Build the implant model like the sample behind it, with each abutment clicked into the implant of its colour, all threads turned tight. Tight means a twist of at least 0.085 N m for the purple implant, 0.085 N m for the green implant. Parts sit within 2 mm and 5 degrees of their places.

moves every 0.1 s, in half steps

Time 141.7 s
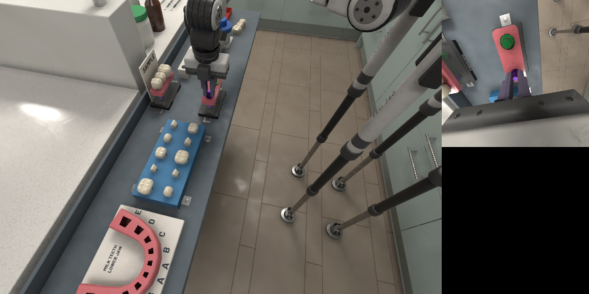C558 R489616373500600500598500478011e528563455

R500524500
R500530500
R500530500
hold
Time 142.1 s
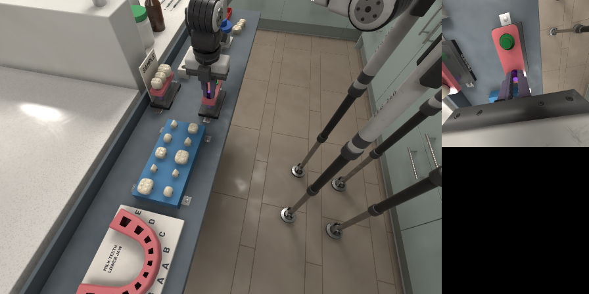C558 R490617373499600500598501478011e528564455

hold
R498520501
R498512501
R498504501
R498496501
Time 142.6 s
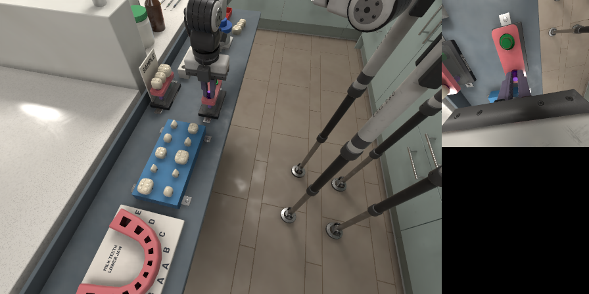C558 R490617373500600500598500478011e527564455

hold
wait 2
R498498501500500500514
Re501492502
hold
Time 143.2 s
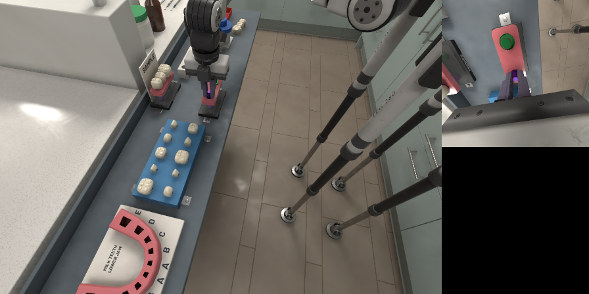C558 R490617373500600499598500478011e528564455

hold
hold
hold
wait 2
R502480499
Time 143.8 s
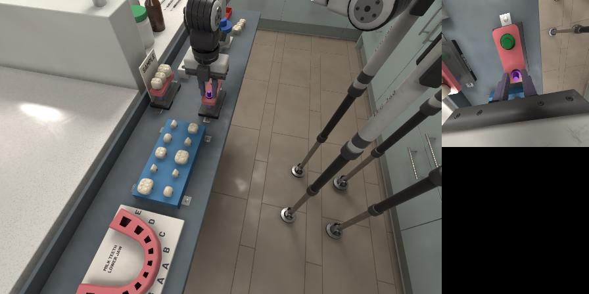C558 R489617373500600499598500478025e528563455

R502460499
R500448500
R500456500
R500472500
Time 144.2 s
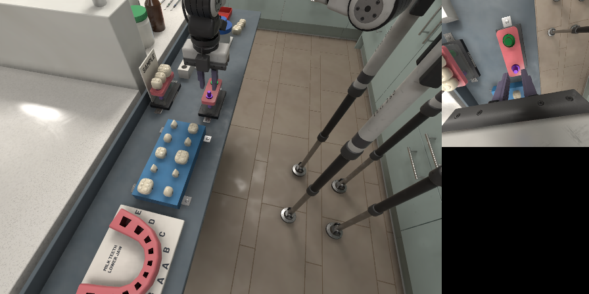C558 R489608373500600499598500478025e527559455

hold
hold
hold
R501502502
R501500506 B500502500
